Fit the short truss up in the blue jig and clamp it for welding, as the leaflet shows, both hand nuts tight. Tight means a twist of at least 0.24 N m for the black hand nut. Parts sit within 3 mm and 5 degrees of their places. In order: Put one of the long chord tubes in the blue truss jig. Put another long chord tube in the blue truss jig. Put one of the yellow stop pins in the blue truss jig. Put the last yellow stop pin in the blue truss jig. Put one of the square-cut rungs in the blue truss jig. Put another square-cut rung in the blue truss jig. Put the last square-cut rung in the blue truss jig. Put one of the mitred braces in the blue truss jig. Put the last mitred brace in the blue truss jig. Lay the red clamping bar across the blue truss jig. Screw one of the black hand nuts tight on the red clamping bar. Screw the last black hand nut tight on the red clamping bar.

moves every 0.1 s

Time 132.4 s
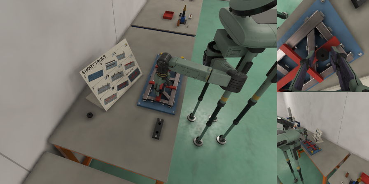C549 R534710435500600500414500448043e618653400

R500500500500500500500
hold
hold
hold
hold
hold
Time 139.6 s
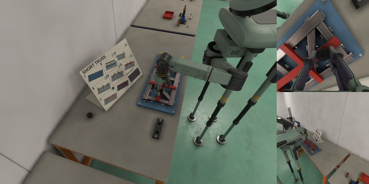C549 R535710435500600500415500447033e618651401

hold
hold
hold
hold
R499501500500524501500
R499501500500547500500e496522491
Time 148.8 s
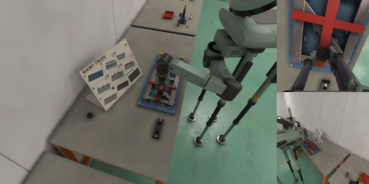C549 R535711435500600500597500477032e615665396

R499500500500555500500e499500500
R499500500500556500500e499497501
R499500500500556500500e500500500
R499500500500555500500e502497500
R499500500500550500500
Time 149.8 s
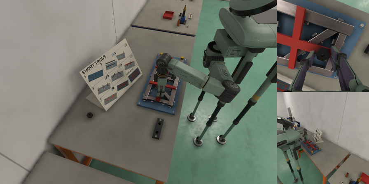C549 R534711434500600500499500400044e614668396

hold
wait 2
R501500501500477500500e504489502
R500500501500454500500
R500500500500446500500
R500500499500446500500
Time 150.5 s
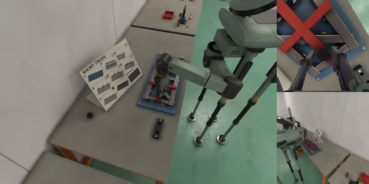C549 R534711435500600500550500414044e615662397

R500500499500444500500
R500500500500443500500
R500499500500444501500e503491503
R500500500500445501500e503496501
R500500500500445500500e500503499
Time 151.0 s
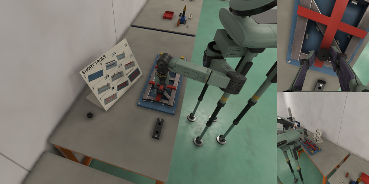C549 R534711435500600500599500511044e617655399

R500500500500444500500
R500500500500444500500e501499500
R501500500500445500500e500501499
R500500500500446500500e500504498
R500500500500445500500e500501500
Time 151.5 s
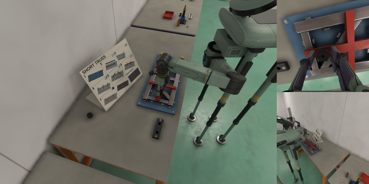C549 R534711435500600500541500591044e617655399

R500500500500444500500e500503499
R500500500500444500500e500500500
R500500500500444500500e501494502
R500500500500444500500e501499500
R500500500500446500500e500500500
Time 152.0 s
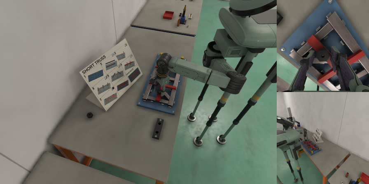C549 R534711435500600500441500581044e617655399

R500500500500446500500e500503499
R500500500500445500500
R500500500500444500500e500502499
R500499500500444500500e500500500
R500500500500445500500e500504498
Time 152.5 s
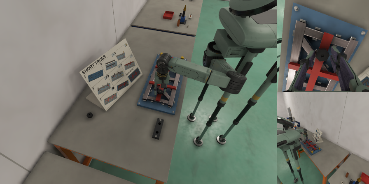C549 R534711434500600500400500490044e617655399

R500500500500452500500e500502499
R500500501500461500500
R500500500500477500500
R500500500
R500500500500499500500
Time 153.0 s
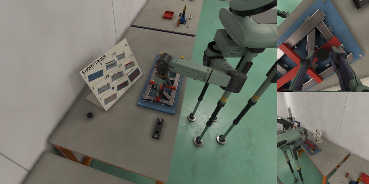C549 R534711435500600500416500446044e618653400

R500500500500500500479
hold
hold
hold
hold
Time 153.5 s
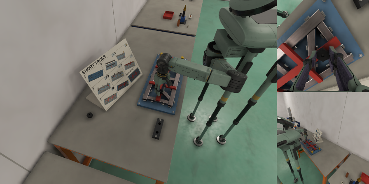C549 R535711435500600500416500446032e618653400

hold
hold
hold
R500501499500523500500
R500501499500546500500
R500501499500555500500
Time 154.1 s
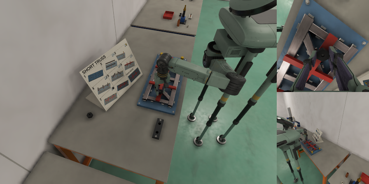C549 R535711435500600500401500487032e617657398

R499501500500556500500
R499500499500555500500e494522494
R499500499500555500500
R499500499500556500500e499504499
R499500499500557500500
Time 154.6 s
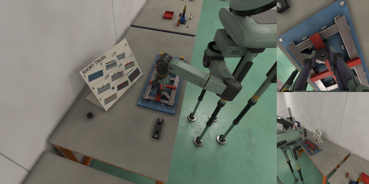C549 R535711435500600500439500579032e615665396

R499500499500555501500e502499500
R499500499500555501500e501497501
R499501500500555500500
R499501500500557500500e500500500
R499501500500557500500
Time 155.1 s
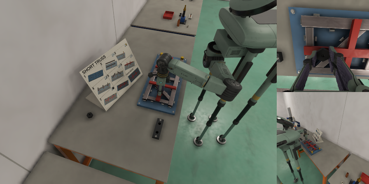C549 R535711435500600500537500593032e615665396

R499501500500556500500e501498500
R499501500500556500500e501495501
R499501500500557500500
R499501500500556500500e500501500
R499501500500554500500e500500500
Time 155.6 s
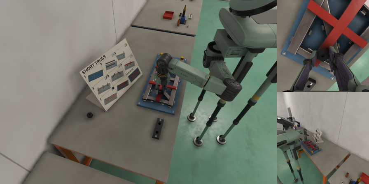C549 R535711434500600500599500515032e615665396

R499501500500556500500e501498500
R499500500500557500500e501498500
R499500501500555500500
R499500501500555500500e500499500
R499500500500555500500e500497501
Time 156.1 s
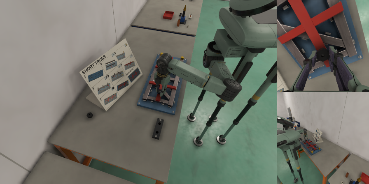C549 R535711435500600500562500422032e615665396

R500500500500552500500
R500500500500535500500e498506499
R500500501500518500500e500496501
hold
hold
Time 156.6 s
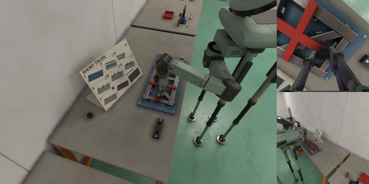C549 R534711434499600500525500403034e615666396

hold
R502500501500502500510
R502500501500502499508
hold
hold
hold
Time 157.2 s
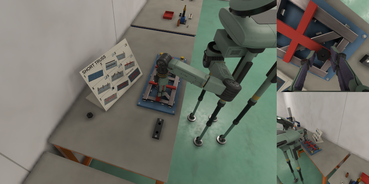C549 R535711435500600500523500403042e615666396

hold
R500487500
R498475499500498500511
R489475497500486501500
R480483494500473500500
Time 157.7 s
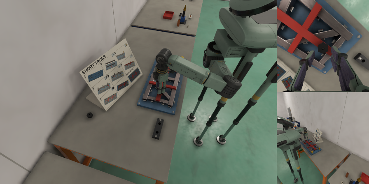C549 R533703434500600500532500405047e613661397

R476490493500467500500
R475495493500466500500e484484509
R475497493500466500500e484485509
R474498493500466501500
R475499493500467501500
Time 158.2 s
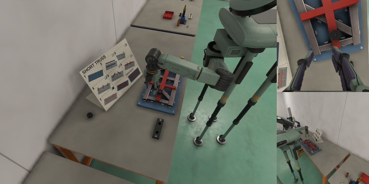C549 R518700430500600500586500448053e604653402

R475499493500466500500
R475499493499466500500
R475500493499466501500
R475500493499466501500e481501508
R475500492500466501500e478509506
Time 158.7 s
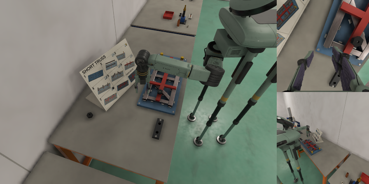C549 R504699426500600500599500511053e592651408

R475501493500466501500
R475501493499466500500
R475501493499466500500
R475502493500467501500
R477503493499469501500
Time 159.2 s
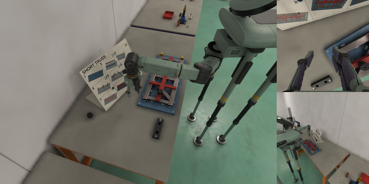C549 R490700422500600501573499568053e580653414

R479503494499471501500
R483505495499476501500
R487506496500482500500
R493504498500491500500
hold
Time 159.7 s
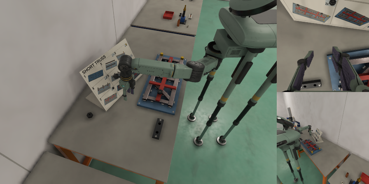C549 R483702420501600501547499588053e572654419

hold
R500500500
hold
B501502499
B502506497
B503511495
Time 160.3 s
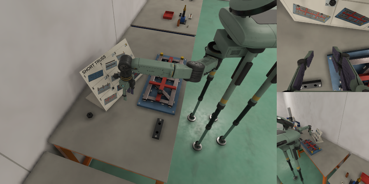C549 R483702420500600500548500588053e572654418

B505515494
B506519492
B508523490
B509527489
B510531487
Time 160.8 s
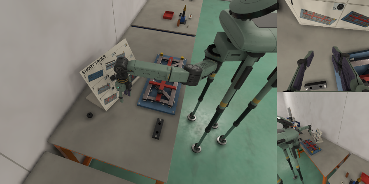C549 R478702416500600500550500586053e567654411

B511533486
B512535485
B513538484
B514541482
B514541482
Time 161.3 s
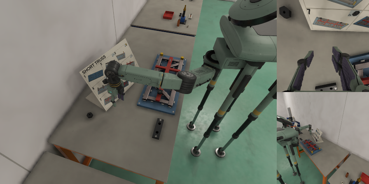C549 R467703408500600500556500583053e556654398

B514542482
B514543482
B515544481
B515543482
B514542482
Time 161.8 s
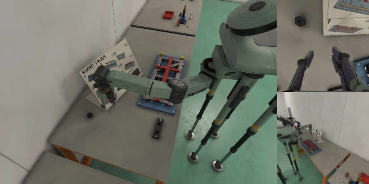C549 R454703399500600500562500579053e542654383

B514541482
B513539483
B513537484
B512534486
B511533486
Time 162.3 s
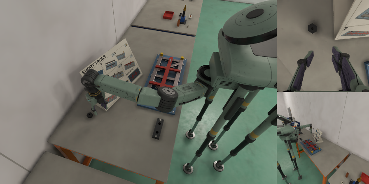C549 R442703393500600500566500575053e529654371

B509530487
B508526489
B507521491
B506518492
B505513494
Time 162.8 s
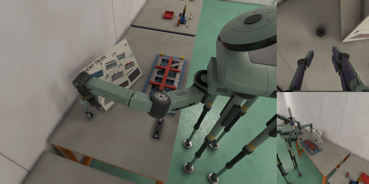C549 R435703390500600500569500572053e521654364

B503509496
B502505498
hold
hold
hold
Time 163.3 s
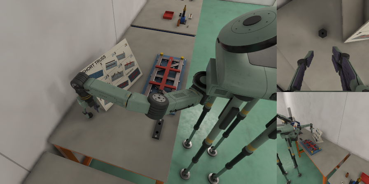C549 R433703389500600500570500572053e519654363

hold
hold
R491502509
R481506517500501500500
R478517521
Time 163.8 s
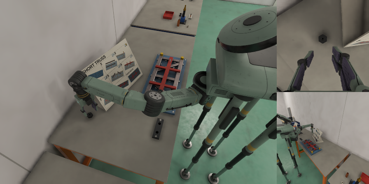C549 R428705393500600500571499571053e515656368

R480526519
R487527512
R494524506
R499515501
hold
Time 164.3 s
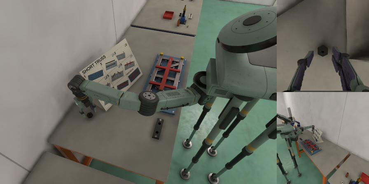C549 R423716398501600500571500571053e510663373

hold
R500499500500501500500
hold
R500500500
R500502500
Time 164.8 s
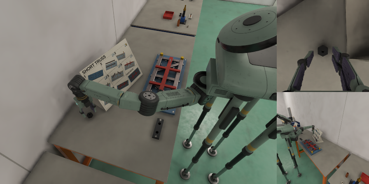C549 R423716398500600500571500570053e510663373

R500509500
R500516500
R500517500
R500514500
R500508500
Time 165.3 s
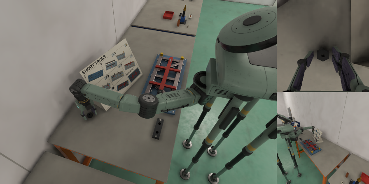C549 R423722398500600500571500570053e510666372

hold
hold
hold
R500500500500500500470
hold
hold
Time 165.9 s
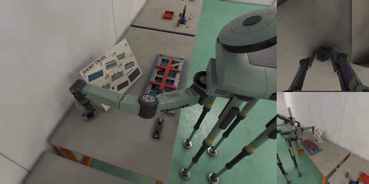C549 R423723398500600500571500570042e510666372

hold
hold
hold
hold
hold
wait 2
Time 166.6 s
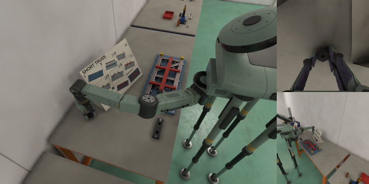C549 R423723398500600500571500570032e510666372

R500486500
R501470500
R504457501
R508451502500499500500
R518452505500497500500
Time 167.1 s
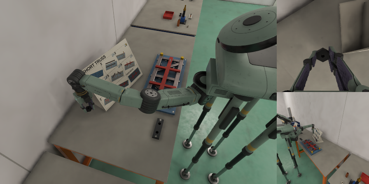C549 R426704398500600500570500571032e511658373

R529456508500495500500
R539466511500493500500
R546479513500492499500e526482473
R550489515500491498500e525491472
R553495516501490498500e523499471
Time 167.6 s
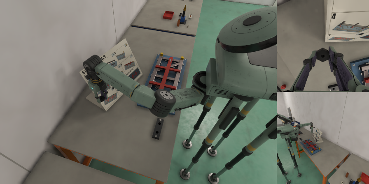C549 R449690405499600499559501580032e524647361

R553498517501490499500e521503473
R552500518501491499500e519502478
R551501519501491498500e514506482
R552501521500490498500e513504485
R550501522500490499500
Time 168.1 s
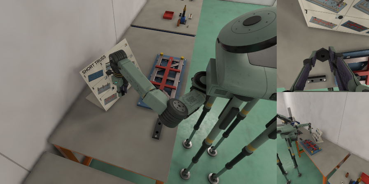C549 R478690416499600499544501590032e534648349

R549500524500490499500e509498493
R548500526501490499500e502505495
R548501528501490499500e502499499
R547501530501490499500e497497505
R546500533501490499500e490499509
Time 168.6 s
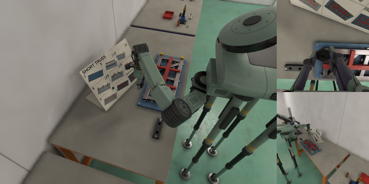C549 R503690431499600500527501596032e537646348

R543500535501490498500e483501514
R542500537500490499500e478500521
R540500539500490499500e473502527
R539501541501489499500e470502533
R537501543501489499500e466505540
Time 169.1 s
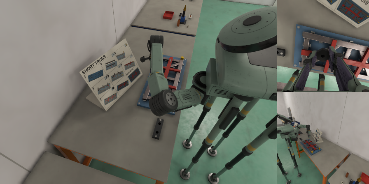C549 R525690451500600499507501600032e525646360

R535500544501490499500e468502547
R532500545501491499500e473500551
R532500547501490500500e475499557
R529500547501490500500e476506561
R528500548501491500500e481506564
